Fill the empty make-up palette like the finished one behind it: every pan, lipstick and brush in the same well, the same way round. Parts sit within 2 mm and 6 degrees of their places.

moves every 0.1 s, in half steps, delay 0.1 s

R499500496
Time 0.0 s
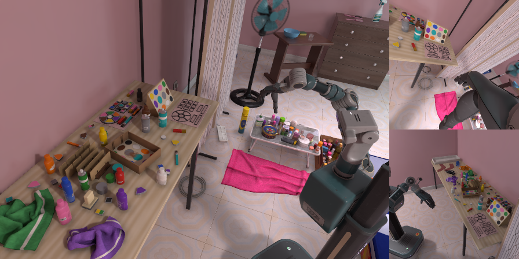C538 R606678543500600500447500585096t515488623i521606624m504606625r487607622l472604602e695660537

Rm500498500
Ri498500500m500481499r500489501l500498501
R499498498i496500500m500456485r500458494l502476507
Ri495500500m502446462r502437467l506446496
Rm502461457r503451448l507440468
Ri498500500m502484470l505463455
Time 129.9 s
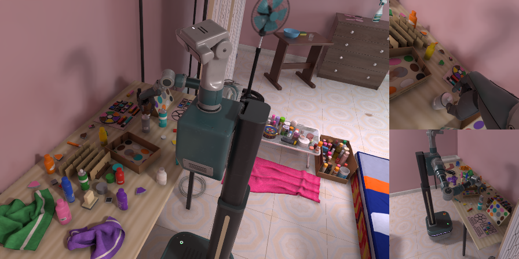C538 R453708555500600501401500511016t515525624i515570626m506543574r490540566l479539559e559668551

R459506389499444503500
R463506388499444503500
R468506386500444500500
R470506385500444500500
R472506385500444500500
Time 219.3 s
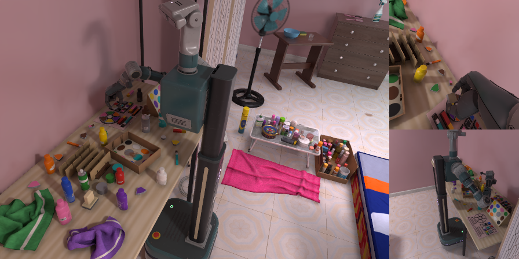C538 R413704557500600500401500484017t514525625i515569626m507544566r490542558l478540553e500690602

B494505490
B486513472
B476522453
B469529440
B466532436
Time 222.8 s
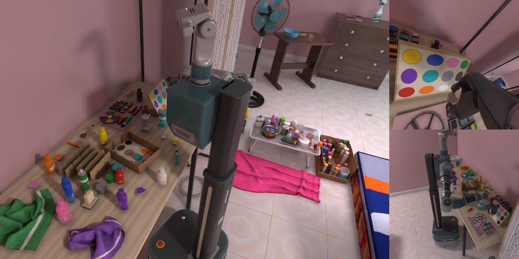C538 R488721622500600499447500585017t516525625i515569626m507544568r490542560l479540554e581671576

R554536573502506499500l500501499
R547532565500506500500m500500498l500501499
R542528556r499501499
R531528542502502499500
R522526528502502499500
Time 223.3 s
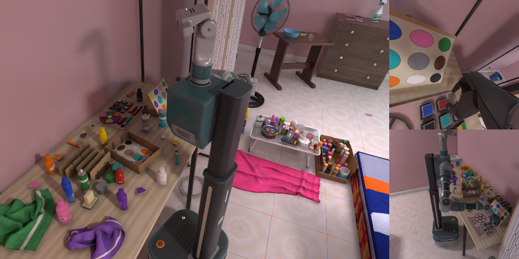C538 R501731641500600499452501588017t515525624i515569626m507544565r490542558l478541553e583670575

R513524513t500508498i501492498
R505516503t500506499i500494499m500500501r500499501
R501510497m500500502l501499501
Rr500499502
R499500498i501494499m500500502l501499501
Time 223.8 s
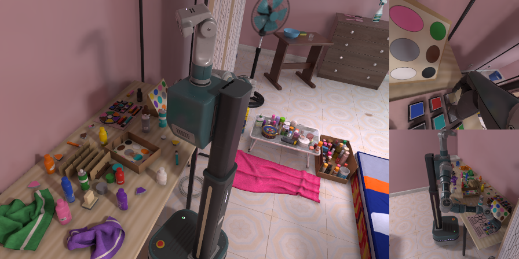C538 R504736645500600500453500588017t515525624i515569626m507544566r490542559l478541553e582673574

hold
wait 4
R499498498
hold
hold
hold
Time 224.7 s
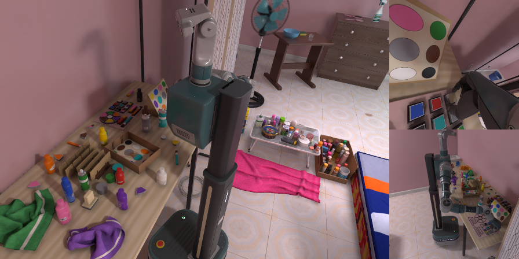C538 R504737645500600500453500588017t515525624i515569626m507544567r490541560l479540554e582673574

R501498497
R502500499500502500500
R503502501
R502504499
R499504498
R499504496
R501504497t499506499l500500501
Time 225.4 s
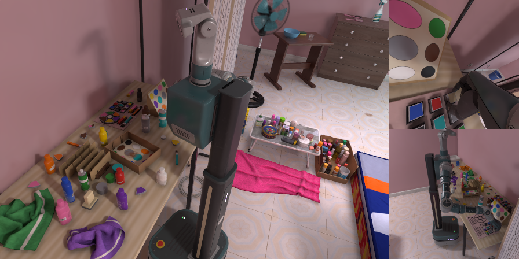C538 R504738646500600499454501589017t515525624i515569626m507544567r490541560l479540554e581674574

R501504497
hold
R501500497
R501500497
hold
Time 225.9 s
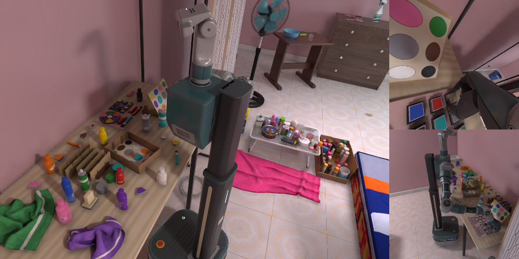C538 R504739646500600500454500589017t514525624i515569626m507544567r490541560l478540555e581674574

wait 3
R501500497
hold
hold
Rt500503500i500497500
Rt500499500i500499500
Ri500501500
Rt500498500i500502500
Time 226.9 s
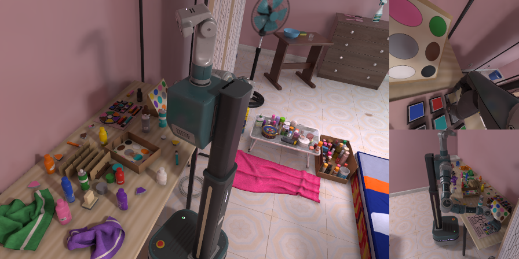C538 R505739646500600500454500589018t514524625i515570626m507544567r490541560l478540555e581674574

Rt500498500i500503500
Rt500497500i500503500
hold
Rt500497500
hold
Rt500497500
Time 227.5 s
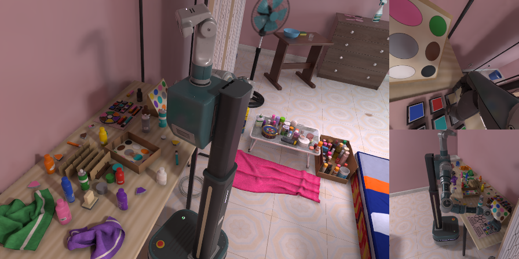C538 R505739646500600499454501589023t514521624i515574626m507544567r490541560l478540555e581674574

R499498498
R499496498
Rt501498500
R501494497t501499500
R501494497t500501500m500500502r500500501l500500501
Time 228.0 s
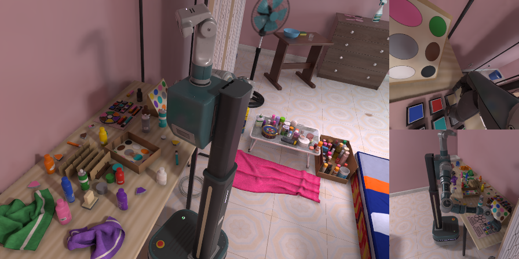C538 R505739646500600499454501589025t514519624i515574626m507544567r490541560l478540555e581674574

R499492498t500502500i500499500m500499504r500499503l500500502
R499490498m500499505r500498503
R499486498t501502500r500499503l500500502
R501486497
Rm499501502r500500502l501500501
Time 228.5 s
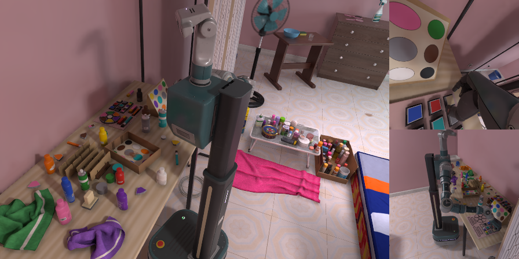C538 R505737646500600500454500589022t515521624i515573626m507543573r490540564l478540557e581673575

Rr500500502l501500501
hold
hold
R499484496t500505500i500493499l500499501
R498470494
R487456485503492501500i500493500
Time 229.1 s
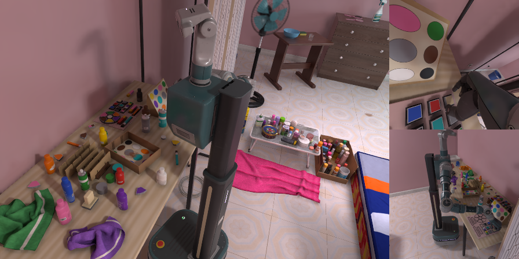C538 R504735646500600499454501589020t515522624i515572626m506544574r490540566l478540559e582672575

R473452475502484499500t500504500i500496500
R454444463500474500500t500504500i500495500
R440440453500468500500t500504500i500494500
R434438446500464500500t500504500
R430436443500462500500t500504500i501494500
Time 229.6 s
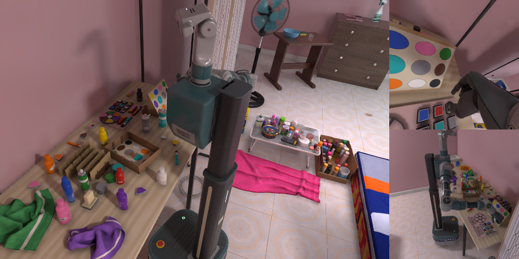C538 R496723639500600500440500580009t515529624i515562626m506544574r490540566l478539559e582666578

R429436444498462501500t500504500i501494500
R429436444499462503500t500505500i501494500
R430438443501462502500t500505500i501494500
R431440445500462500500t500505500
R434444448500464500500t500505500
